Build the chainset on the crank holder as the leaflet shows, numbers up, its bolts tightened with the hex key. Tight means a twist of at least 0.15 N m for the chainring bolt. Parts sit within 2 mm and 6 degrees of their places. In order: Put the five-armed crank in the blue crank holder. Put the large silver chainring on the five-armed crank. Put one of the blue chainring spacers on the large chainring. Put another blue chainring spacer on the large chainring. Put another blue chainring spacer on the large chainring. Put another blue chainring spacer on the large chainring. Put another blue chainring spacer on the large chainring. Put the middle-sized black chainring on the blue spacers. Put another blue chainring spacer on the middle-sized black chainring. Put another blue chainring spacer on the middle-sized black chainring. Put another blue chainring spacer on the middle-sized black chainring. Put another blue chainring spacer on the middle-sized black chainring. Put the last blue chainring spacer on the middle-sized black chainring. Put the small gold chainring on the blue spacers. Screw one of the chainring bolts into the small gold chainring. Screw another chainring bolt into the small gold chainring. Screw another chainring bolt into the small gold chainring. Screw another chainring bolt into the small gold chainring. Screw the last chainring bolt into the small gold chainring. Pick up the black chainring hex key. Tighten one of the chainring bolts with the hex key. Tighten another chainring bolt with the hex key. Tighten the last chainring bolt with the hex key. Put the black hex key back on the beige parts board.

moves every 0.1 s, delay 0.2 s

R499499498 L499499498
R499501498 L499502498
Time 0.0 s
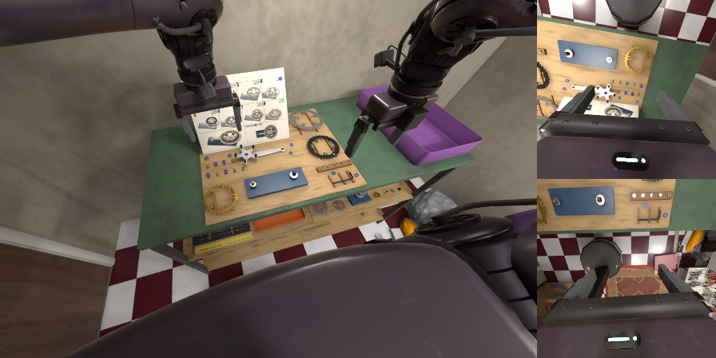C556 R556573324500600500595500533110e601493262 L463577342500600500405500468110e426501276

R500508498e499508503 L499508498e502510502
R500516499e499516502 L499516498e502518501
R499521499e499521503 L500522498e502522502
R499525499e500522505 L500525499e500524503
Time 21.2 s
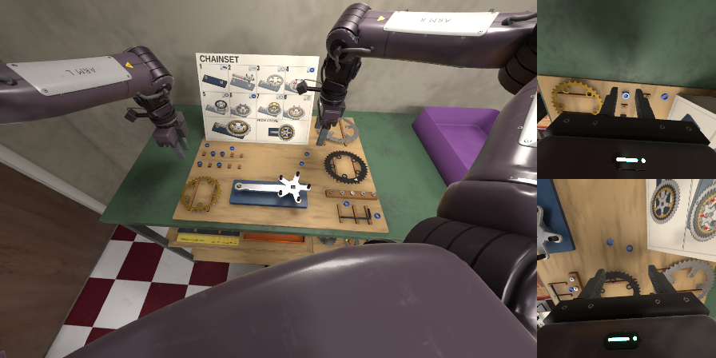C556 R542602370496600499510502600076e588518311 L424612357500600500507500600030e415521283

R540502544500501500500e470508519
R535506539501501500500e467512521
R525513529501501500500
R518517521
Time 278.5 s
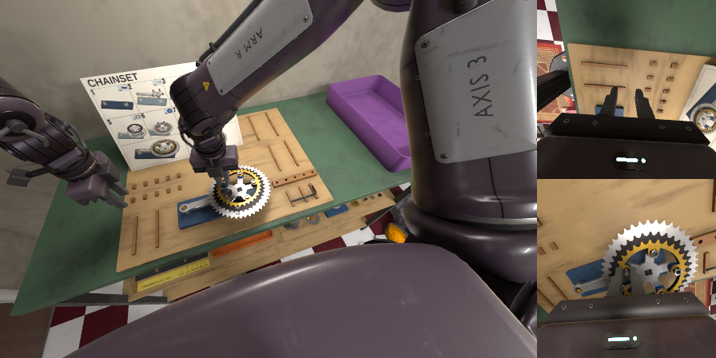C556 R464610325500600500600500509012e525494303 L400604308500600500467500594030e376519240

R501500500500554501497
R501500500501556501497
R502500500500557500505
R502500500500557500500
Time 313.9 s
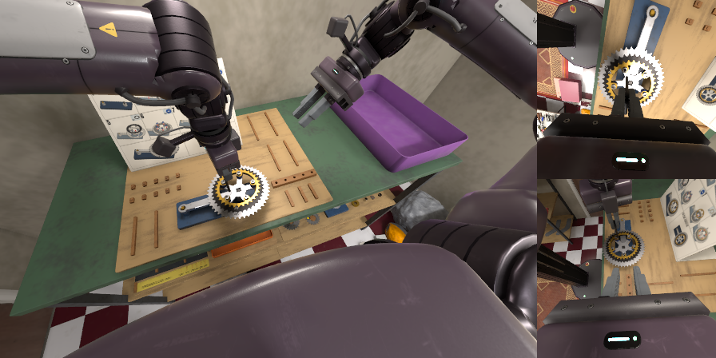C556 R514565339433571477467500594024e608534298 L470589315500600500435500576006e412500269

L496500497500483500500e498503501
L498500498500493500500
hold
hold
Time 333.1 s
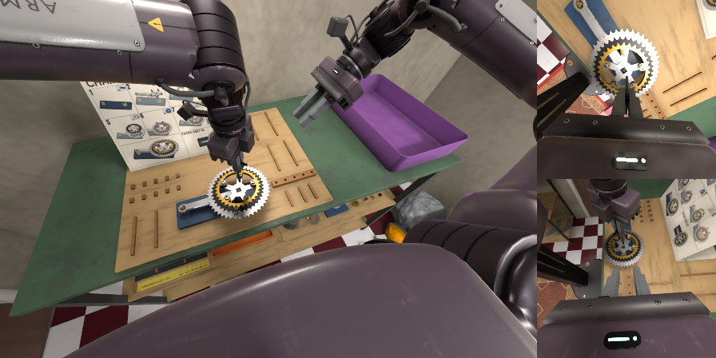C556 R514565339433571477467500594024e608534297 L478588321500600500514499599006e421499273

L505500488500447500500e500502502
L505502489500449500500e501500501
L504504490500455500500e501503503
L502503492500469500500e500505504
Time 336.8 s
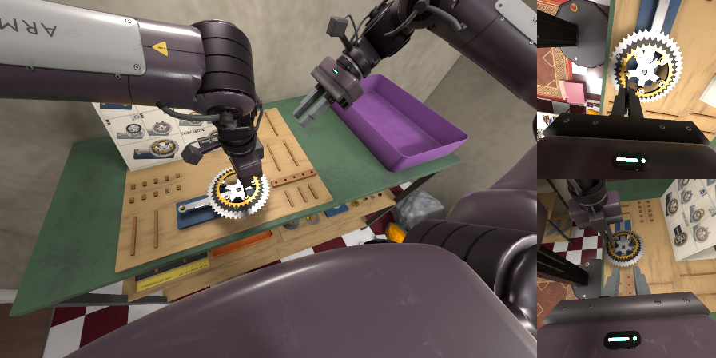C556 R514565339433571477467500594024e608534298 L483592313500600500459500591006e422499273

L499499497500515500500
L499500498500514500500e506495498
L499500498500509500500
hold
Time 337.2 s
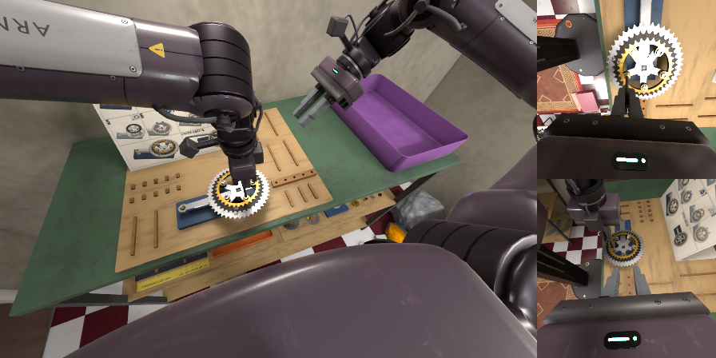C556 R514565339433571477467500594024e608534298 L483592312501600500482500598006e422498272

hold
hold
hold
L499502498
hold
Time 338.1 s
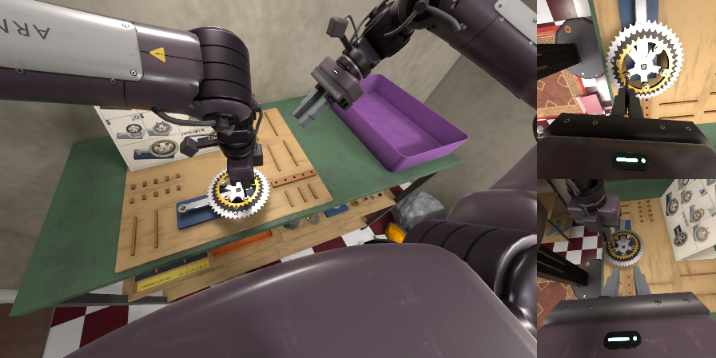C556 R514565339433571477467500594024e608534298 L483592312501600501488499599006e422497271

L499500498500508501500
L499500497500515501500
L499500497500518500500
L499500497500518500500
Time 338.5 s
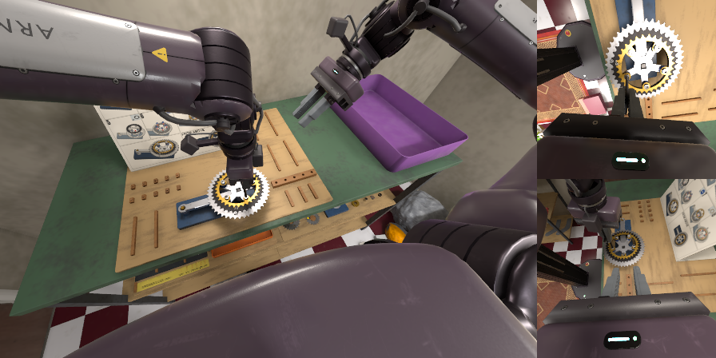C556 R514565339433571477467500594024e608534298 L483593312500600500499500600006e423496271

L499500497500518500500
L499500497500518501500
L499500497500518501500
L499500497500518500500e505495497
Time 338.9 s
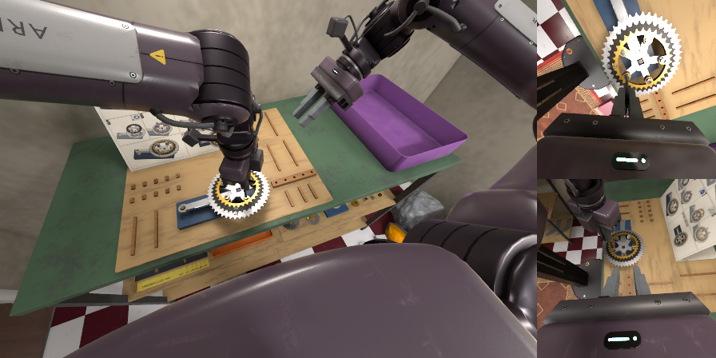C556 R514565339433571477467500594024e608534298 L483593311500600500524499597006e423495270

L498500497500517500500
L498499497500517500500
L498499498499518500500
L499500498499518500500
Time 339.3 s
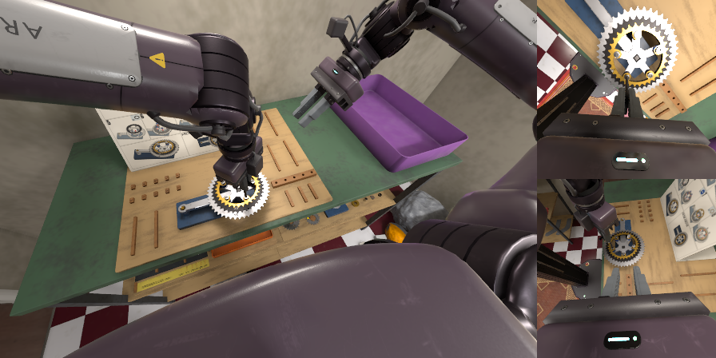C556 R514565339433571477467500594024e608534298 L483593311500600501549499587006e424493268

L499500497500518500500
L498500497501518500500
L498499498500517500500e506495496
L498499498499517500500
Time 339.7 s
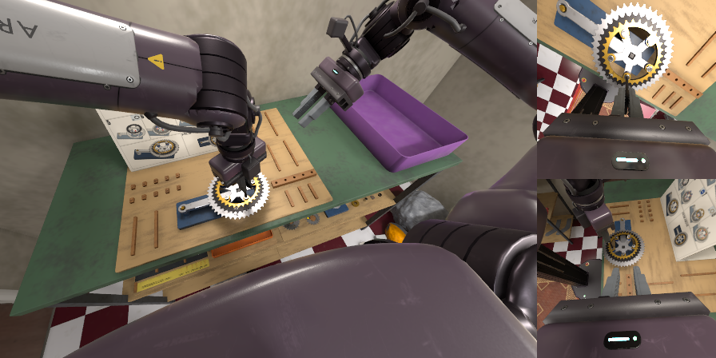C556 R514565339433571477467500594024e608534298 L482593310500600500572499570006e425492267

L498500498500518501500
L498500497500518501500
L498500498500517500500
L498499498500518500500
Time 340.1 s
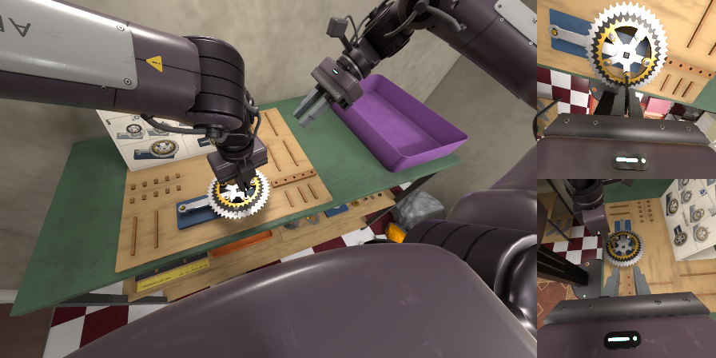C556 R514565339433571477467500594024e608534298 L482593310500600500588500547006e427489265

L498499498500518500500
L498499498500517500500
L498499498500517500500
L498499498500518501500e508496496
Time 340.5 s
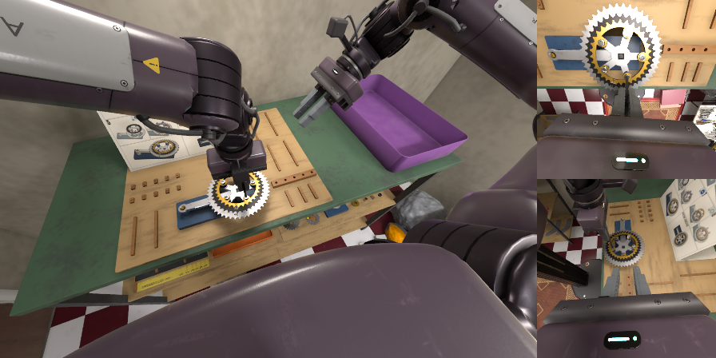C556 R514565339433571477467500594024e608534298 L481593310501600500598499521006e428488263

L498499498500518501500
L498499498500518500500
L498499498500518500500
L498499498500518500500
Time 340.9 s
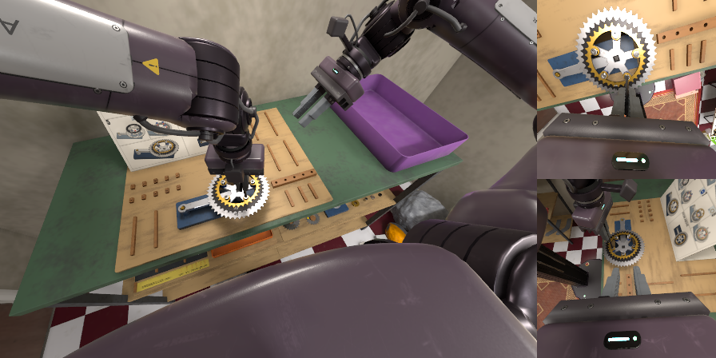C556 R514565339433571477467500594024e608534298 L481592310500600500600500494006e429486261

L498499498500514500500
L498499498500509500500
L499499498500507500500
L499499498500500500500
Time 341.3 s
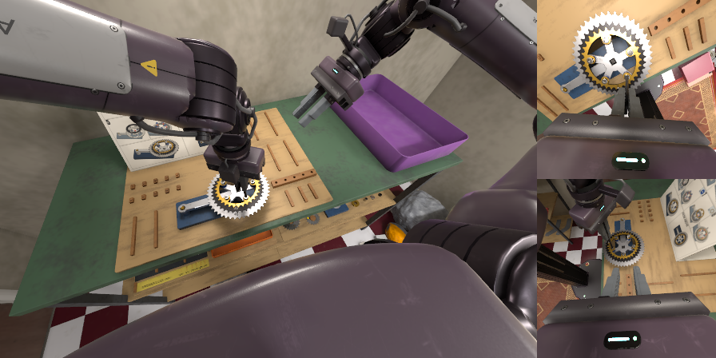C556 R514565339433571477467500594024e608534298 L480592310500600500596500472006e430485260

hold
hold
hold
hold
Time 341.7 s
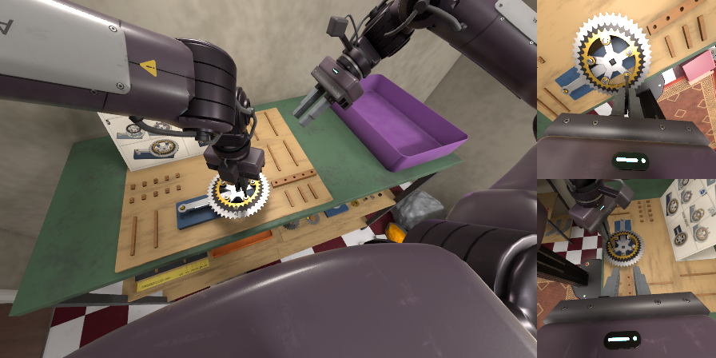C556 R514565339433571477467500594024e608534298 L480592310500600500596500471006e430485260

L499499499500501500500
L499499499500506500500
L499499499500511500500
L499499499500509500500
hold
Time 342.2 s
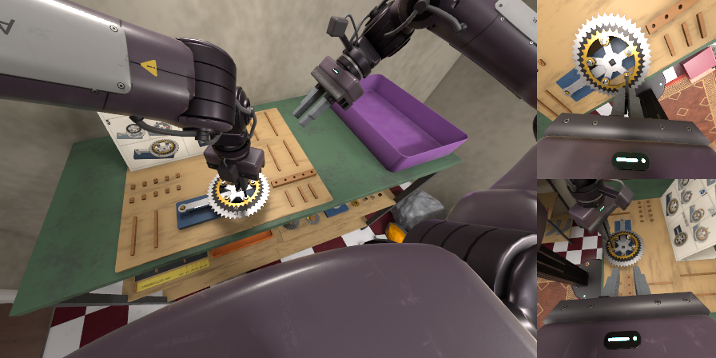C556 R514565339433571477467500594024e608534298 L480592310500600500594500466006e430485260

hold
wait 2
L499499498500506500500
L498499499500511500500
L498499499500513499500
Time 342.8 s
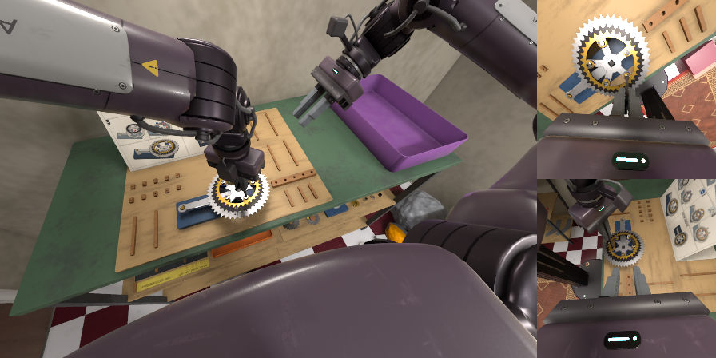C556 R514565339433571477467500594024e608534298 L480592310500600500592500461006e431485259

L498499499500512499500
L499500498501508500500
L499500498
hold
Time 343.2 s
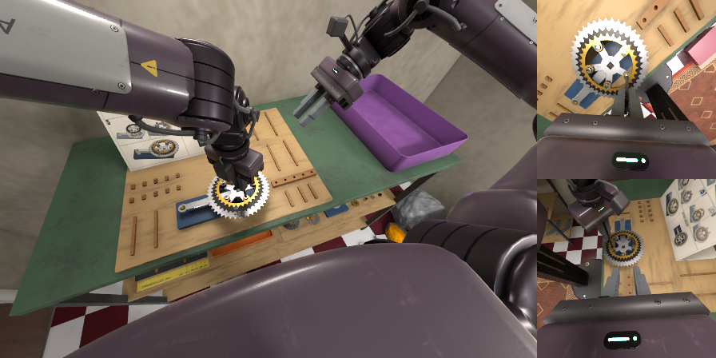C556 R514565339433571477467500594024e608534298 L480592310500600500586500448006e432484259

L499499499500502499500
hold
hold
L499499498500501500500
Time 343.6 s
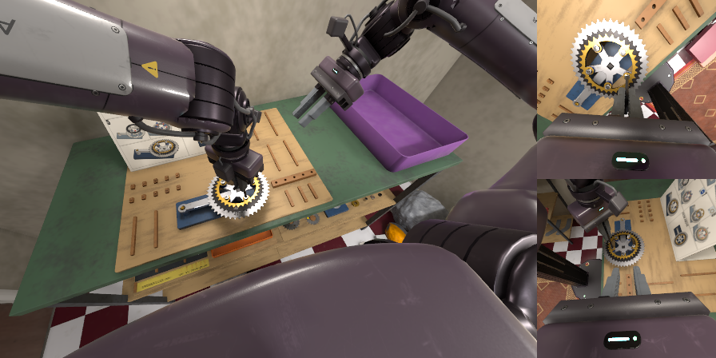C556 R514565339433571477467500594024e608534298 L480592310500600500585500447006e432484259

L500499498500494500500
L500499498500488499500
L500498498500491499500
L499496498
L500495499
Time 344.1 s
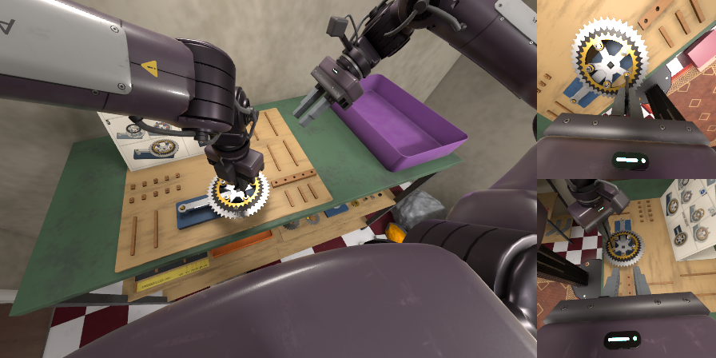C556 R514565339433571477467500594024e608534298 L480592310500600500589500455006e431484259

L500495499
hold
hold
hold
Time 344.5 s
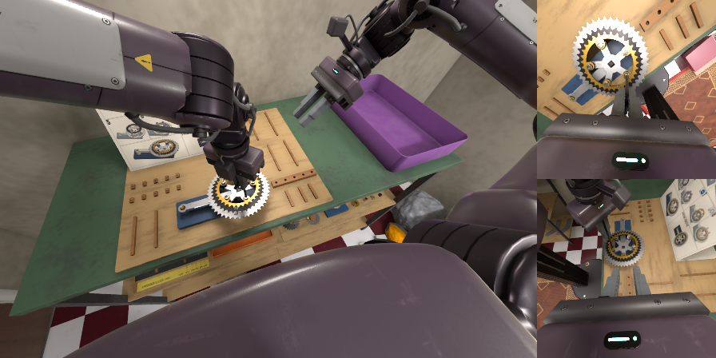C556 R514565339433571477467500594024e608534298 L480591310501600500590499457006e430484259

L499495498500499500500
L499491499500497500500
L497493500500489500500
L495498502500479500500e499502503
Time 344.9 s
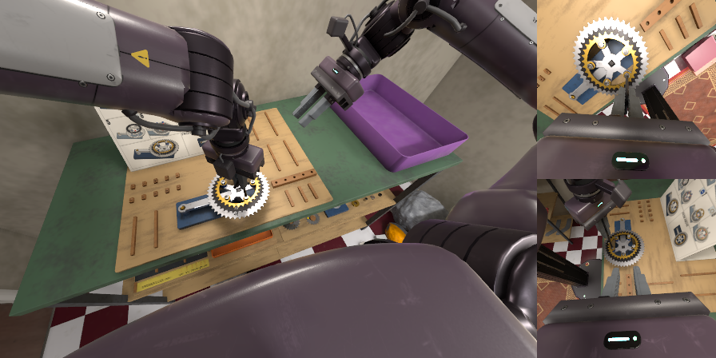C556 R514565339433571477467500594024e608534298 L480589310501600500591499458006e430484258

L493500506500466500500
L491500508500454501500
L490500508500449501500
L490499508500448500500
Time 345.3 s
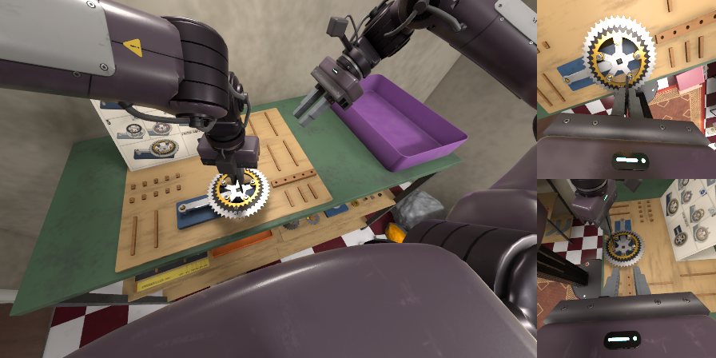C556 R514565339433571477467500594024e608534298 L478589313501600500600499499006e428485259

L489499508500447500500e490511510
L489499508500447501500e492510509
L490499508500448501500e492512510
L490499508500448500500e492513510
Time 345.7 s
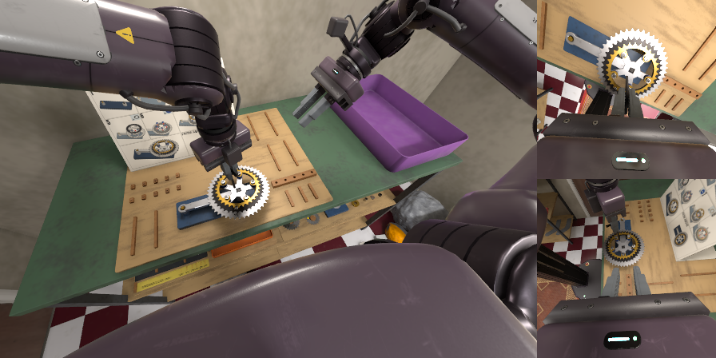C556 R514565339433571477467500594024e608534298 L473589317500600500562500579006e422491265

L490500508500447500500e492513510
L490500508500447501500e493513510
L490499508500448501500e494513510
L490500508500448500500e494513509
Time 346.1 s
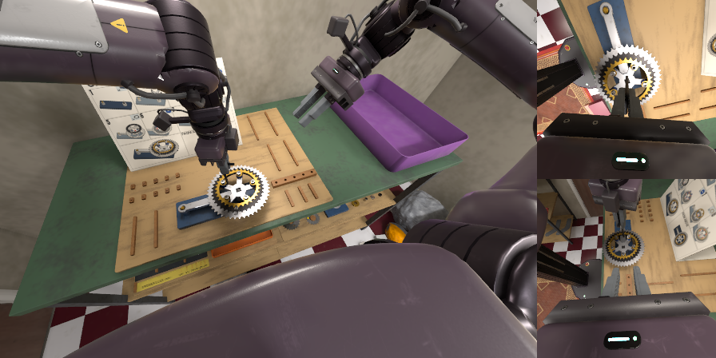C556 R514565339433571477467500594024e608534297 L469589321500600499495501600006e418495267

L490503508500450500500e494513509
L491505507500455501500
L494503504500469500500
L497500501501483500500e501501501
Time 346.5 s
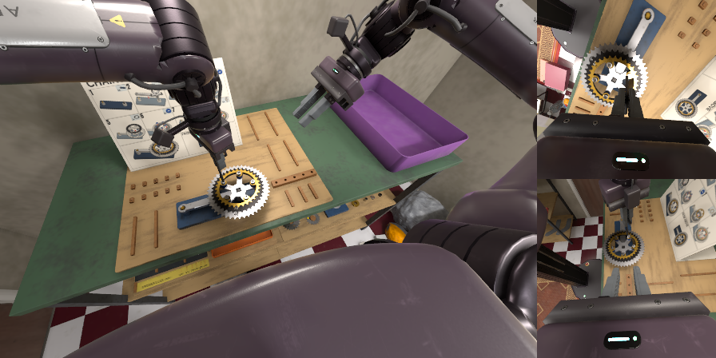C556 R514565339433571477467500594024e608534297 L464590326500600499421500561006e414502272

L498499499
L499499498500499500500
hold
hold
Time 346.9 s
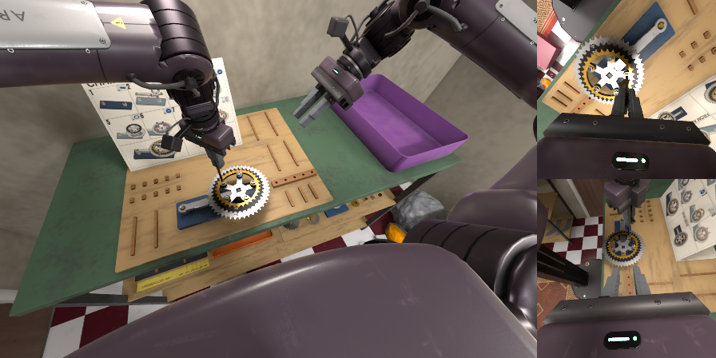C556 R515565339433571477467500594024e608534297 L464590326500600500412500548006e414502272

hold
L500501499
L500502499
L499502498
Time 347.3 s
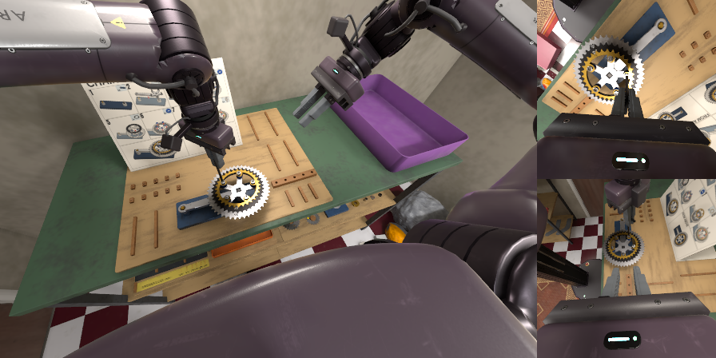C556 R515565339433571477467500594024e608534297 L464590326500600499412500548006e414502272

L499503498
L500504499
L499504499
hold
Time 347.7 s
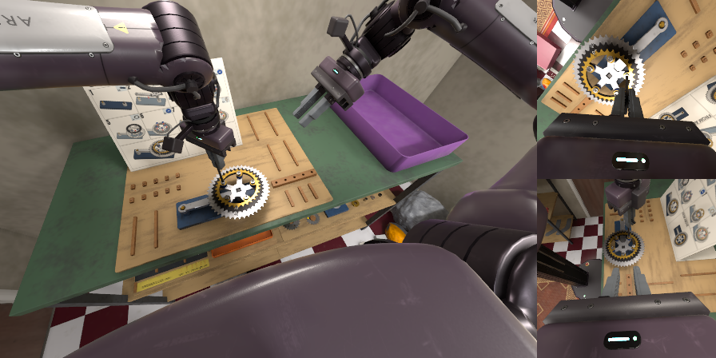C556 R514565339433571477467500594024e608534297 L464592326500600500412500548006e414503272

hold
L500500498501511500500
L500500497501524500500
L501500497500536500500e508491496
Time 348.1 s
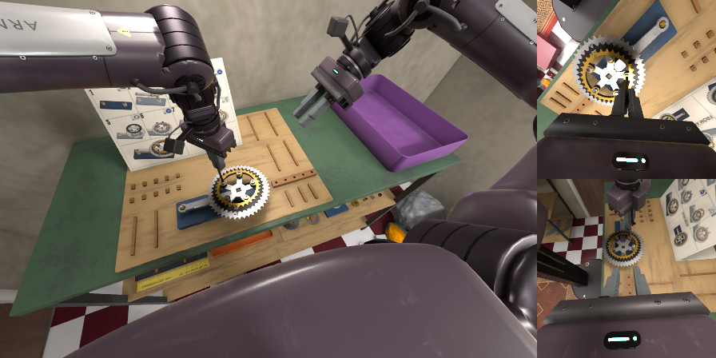C556 R514565339433571477467500594024e608534298 L464592326500600500416500554006e414503273

L501500496500546500500
L501500495500552500500
L500500495500555500500e511487494
L499500495500556500500e512485492
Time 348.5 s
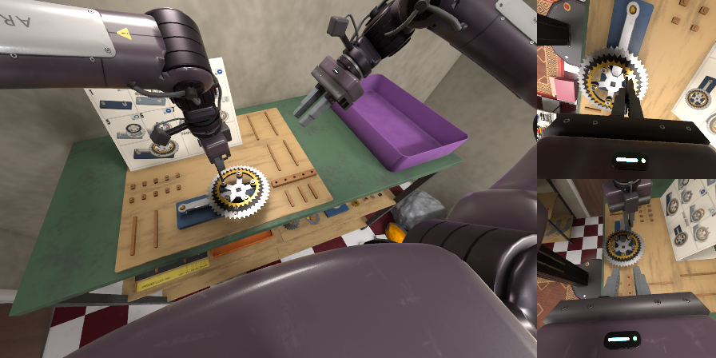C556 R514565339433571477467500594024e608534298 L464592326500600500458500591006e416500271

L498500495501556500500e511487492
L498500495501553500500e511489493
L497500496500549501500
L497500497500544501500
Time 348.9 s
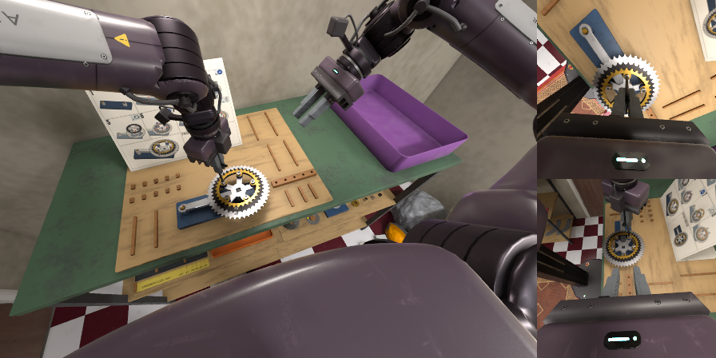C556 R514565339433571477467500594024e608534298 L464592324501600500541500591006e419494267

L497500497500538500500
L497500497500532500500
L497500498500526500500
L497500498500522500500e509495497
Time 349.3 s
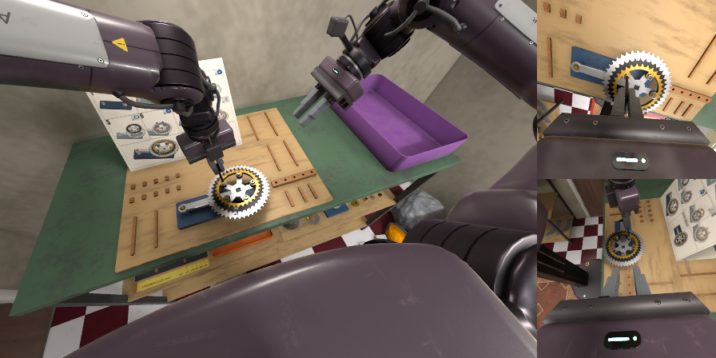C556 R514565339433571477467500594024e608534298 L464592323501600499588500548006e422490264

L497500498501520500500e505498499
L498500498501519501500e500502503
L498500499500518501500
L497500499500518500500
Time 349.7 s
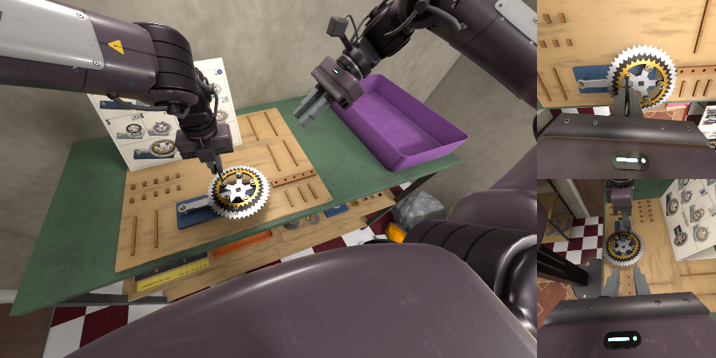C556 R514565339433571477467500594024e608534298 L463592323501600500599499515006e424488262

L497500499500518500500e501501502
L498500499500518500500e499504504
L498500499500518500500
L498500499501518500500
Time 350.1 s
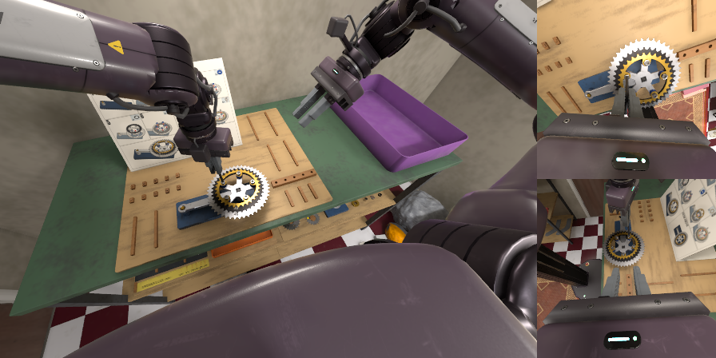C556 R514565339433571477467500594024e608534298 L462593323500600499599500484006e424488262

L498500499501517500500e501501502
L498500499500513500500
L498500499500509500500e499503503
L498500498500507500500
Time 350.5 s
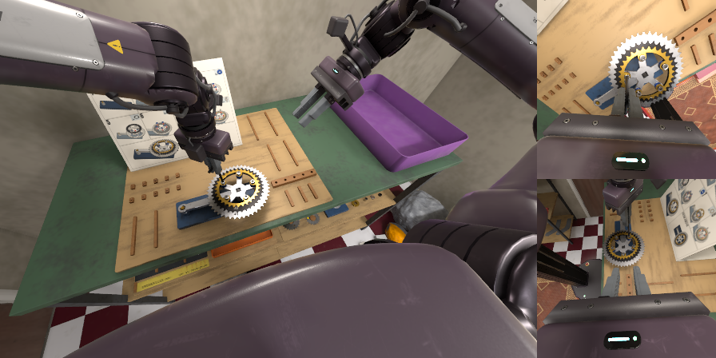C556 R514565339433571477467500594024e608534298 L462592323500600500593500462006e424488262

L498500498500506500500
L498500498500506500500
L498500499500507500500
L499499498500499500500
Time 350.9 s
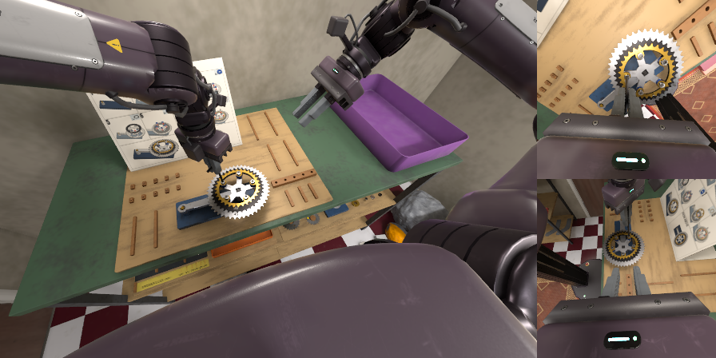C556 R514565339433571477467500594024e608534298 L462592323500600499588500452006e424488262

hold
hold
hold
hold
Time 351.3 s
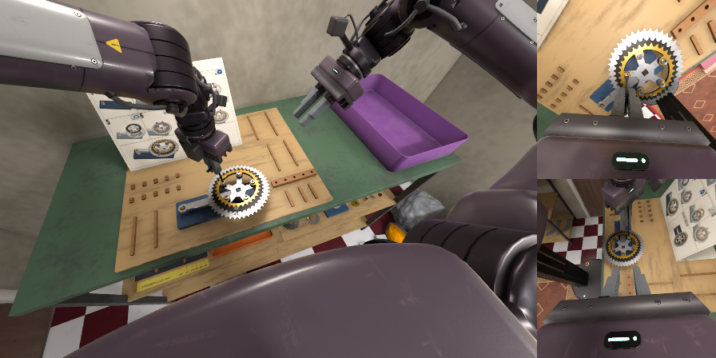C556 R514565339433571477467500594024e608534298 L462592323500600500588499453006e423488262

L499499499500506500500
L499499499500511500500
L499499499500509500500e501502503
hold
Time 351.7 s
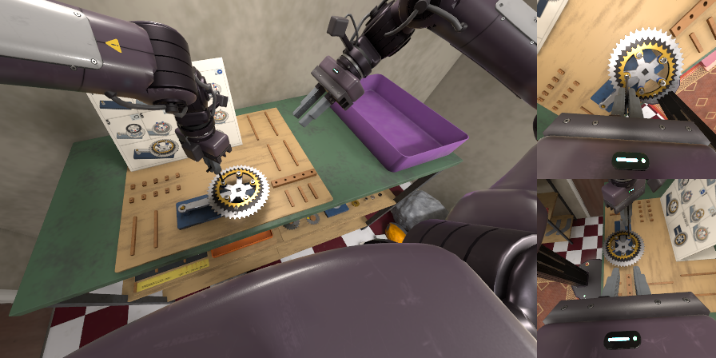C556 R514565339433571477467500594024e608534298 L462592323500600499586499448006e424488262

hold
hold
hold
L499499499500506500500
L499499499500511500500
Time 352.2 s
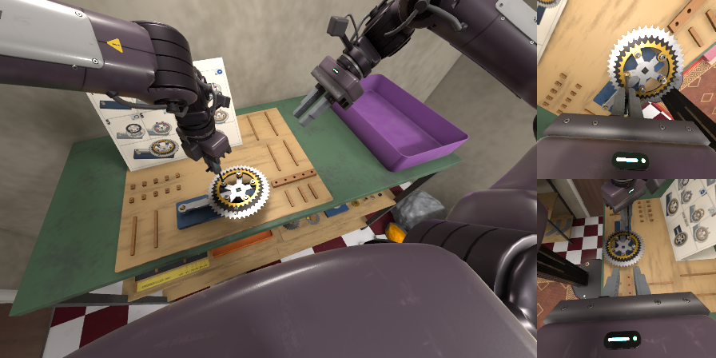C556 R514565339433571477467500594024e608534298 L462592323500600499583500444006e424488262

L498499499500512500500e500502503
L498499499500511500500e496505505
L499499499500508500500
hold
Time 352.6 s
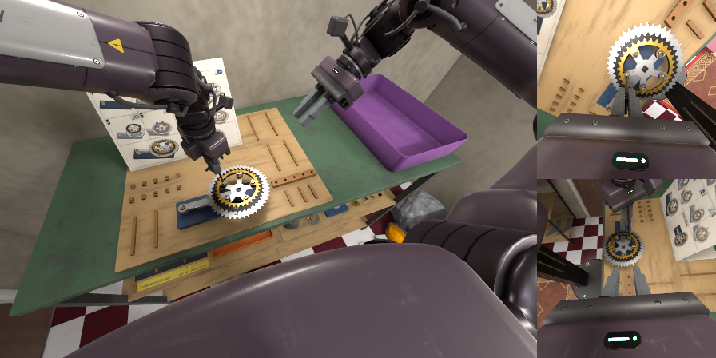C556 R514565339433571477467500594024e608534298 L461592323500600499576500435006e424488262

hold
hold
hold
L499499498500497499500
L500499498500490499500
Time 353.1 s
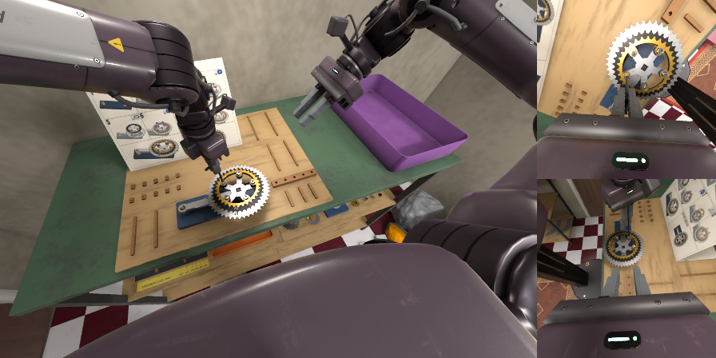C556 R514565339433571477467500594024e608534298 L461592323499600499572500431006e423489263

L500498498500488500500
L500497498
L499496498500498500500
L499495499
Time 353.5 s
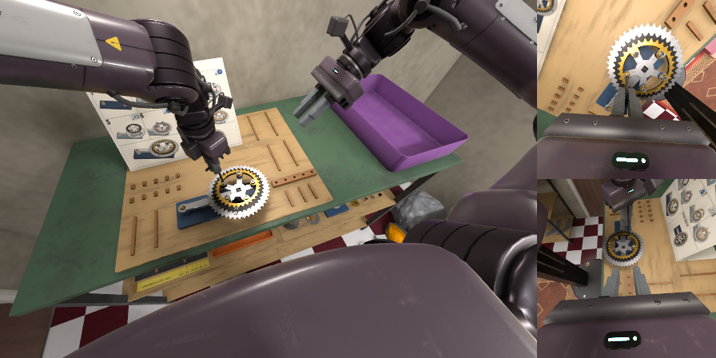C556 R514565339433571477467500594024e608534298 L462592323500600499580500439006e422490263

hold
hold
L500499498
hold
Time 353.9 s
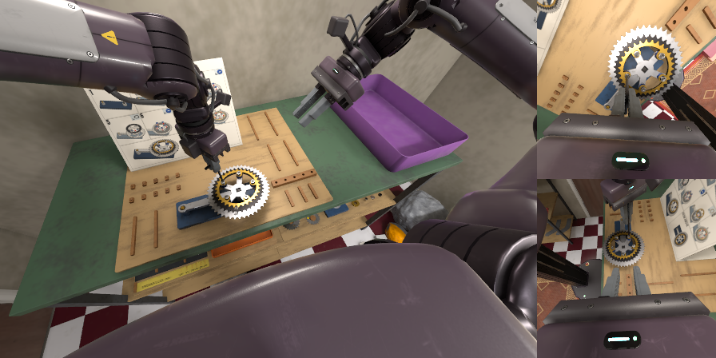C556 R514565339433571477467500594024e608534298 L461591323500600499581499441006e422489263

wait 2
L499495499
L500492499500499500500
L502493499500492500500
L505497499500483500500
